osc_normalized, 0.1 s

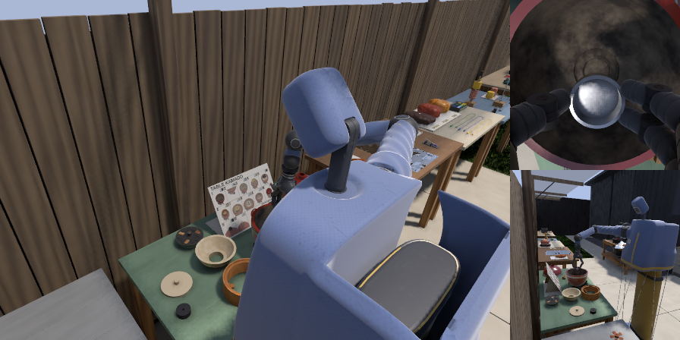R 583 -479 254, 2 10 -99, 97 -26 0, 47, tips 0 -35 176, 15 34 178, -15 35 178. Base. Camera -228 479 1211, 62 -59 -51, -67 -74 3

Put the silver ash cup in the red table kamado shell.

[0.004, -0.004, -0.010, 0.000, 0.000, 0.000, 0.57, 0.000, 0.000, 0.000, 0.000, 0.000, 0.000, 0.000, 0.000, 0.000, 0.000, 0.000, 0.000]
